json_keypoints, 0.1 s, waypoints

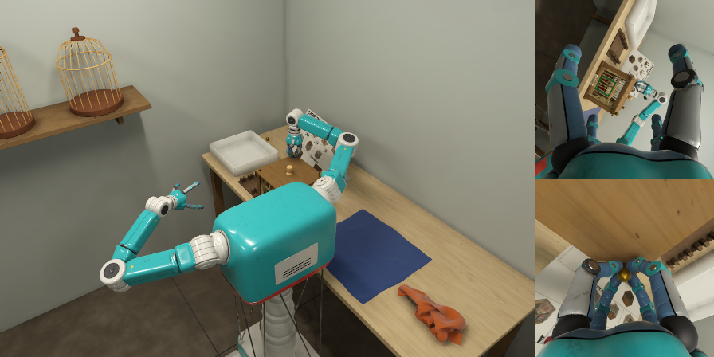R 488 -444 221, 1 0 -100, 100 -1 1, 11, tips 0 -13 122, 12 0 122, 0 11 122, -12 0 122. L 432 161 266, 46 -79 -41, 86 30 40, 126, tips 0 73 123, 73 0 123, 0 -73 123, -73 0 123. Base. Camera -911 622 1353, 68 -44 -59, -55 -83 -2
{"right": {"points": [487.4, -443.3, 340.8, 472.7, -443.5, 220.7, 503.5, -443.9, 220.9], "thumb": [0.0, -12.9, 121.8], "index": [12.1, 0.0, 122.4], "middle": [0.0, 11.3, 122.0], "ring": [-12.0, 0.0, 122.4]}, "left": {"points": [376.6, 255.5, 315.2, 495.2, 182.8, 295.7, 368.9, 139.3, 236.6], "thumb": [0.0, 72.7, 123.0], "index": [72.6, 0.0, 123.0], "middle": [0.0, -72.7, 123.2], "ring": [-72.7, 0.0, 123.4]}, "base": [0.0, 0.0, 0.000]}

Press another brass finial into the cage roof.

{"right": {"points": [487.2, -443.3, 342.2, 478.0, -443.1, 222.1, 498.2, -443.5, 222.3], "thumb": [0.0, -5.9, 117.7], "index": [2.1, -1.0, 117.4], "middle": [0.0, 2.2, 116.9], "ring": [-1.9, -1.0, 117.3]}, "left": {"points": [377.5, 256.4, 314.6, 495.5, 182.7, 295.4, 369.0, 140.2, 236.2], "thumb": [0.0, 72.8, 122.9], "index": [72.5, 0.0, 123.1], "middle": [0.0, -72.6, 123.3], "ring": [-72.7, 0.0, 123.5]}, "base": [0.5, -0.1, 0.001]}
